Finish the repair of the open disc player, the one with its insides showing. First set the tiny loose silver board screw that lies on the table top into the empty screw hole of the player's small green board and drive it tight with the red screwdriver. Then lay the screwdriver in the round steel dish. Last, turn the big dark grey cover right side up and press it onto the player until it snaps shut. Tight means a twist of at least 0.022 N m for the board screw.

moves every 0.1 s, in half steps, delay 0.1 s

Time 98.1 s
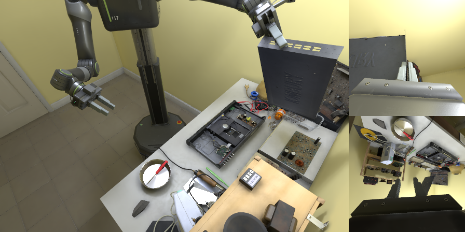C546 R427622382579551466528519594035e376621469 L572565375513527405445422470005e580567497

hold
hold
hold
hold
hold
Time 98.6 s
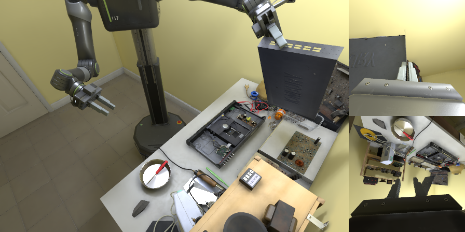C546 R427622382579551466528519594035e376621469 L572565375513528405445422470005e580567497

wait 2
R504488501529518487540 L482494499500498503500
R511478497560536475540 L467492493499496513500
R513474496570540471540 L459492488497494517500
R514476497573540471540 L453494485497494520500
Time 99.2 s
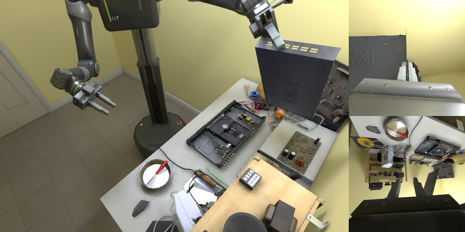C546 R429619381579552467545488589035e377620466 L568565373514529405452418469004e578572492

R514476497573542471540 L449494487499492521500
R513476498572542472527 L446494487499492524500
R514474500572542472500 L443494487500490525500
R514474500573542473500 L440494487500490525500
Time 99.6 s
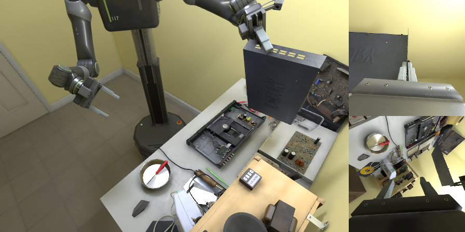C546 R432615380580552470559441556077e379618463 L559565369514531406469411466002e572580484

R513476498572542475500 L438494487500488528500
R511476497572542475500 L438496487500486528500
R513476498573544476500 L436500488502484530500
R513474498573544476500 L436502488502484530500
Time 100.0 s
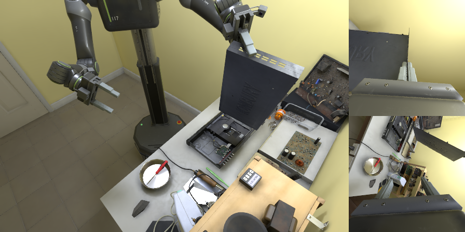C546 R436610379581552473553415495077e381615459 L546565365516536408494408463002e560589470

R514474500573544476500 L435504490502484530500
R514474500573542479500 L435506493505482530500
R513476498573544479500 L432510495506480531500
R513476498572544480500 L432512495505480532500
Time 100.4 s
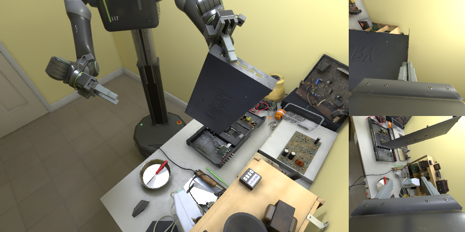C546 R439605378581553476528429435077e383612455 L532567362519542411521410461002e543596457

R511476500572544480500 L433514497503478531500
R513474498572546480500 L435514501505478532500
R514474500572546480500 L438516504505480532500
R513476501568542482500 L441516504505480530500
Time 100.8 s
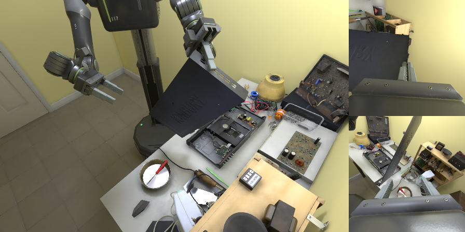C546 R443599377581554478487481403077e386607450 L516572360522551417551421466002e519602448

R506486503541526489500 L445518505505480527500
R500492503514510497500 L446516507503482525500
L452514506502482524500
L460512506502486521500
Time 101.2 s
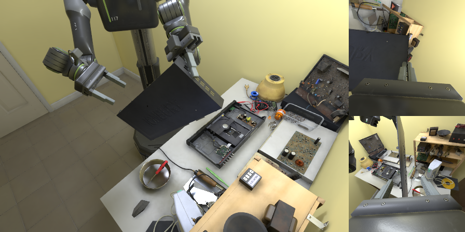C546 R444597376581555479470508405077e387606449 L506576361525556421567431473002e507604446

L475506506502492516500
L492498506502498510500
L499496504
hold
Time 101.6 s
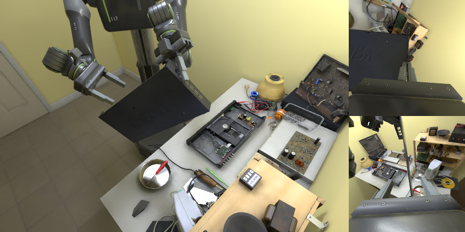C546 R444597376581555479470508405077e387606449 L501578361525559423575438478002e500604446

L499496504499500504500
hold
L496496504500500506500
R497498506
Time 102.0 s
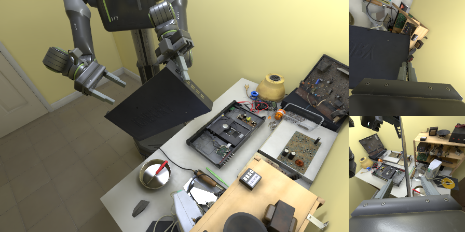C546 R444597376581555479470508405077e387606449 L501578361525558423575438478004e500604446

hold
hold
hold
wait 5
R520512503497502500500
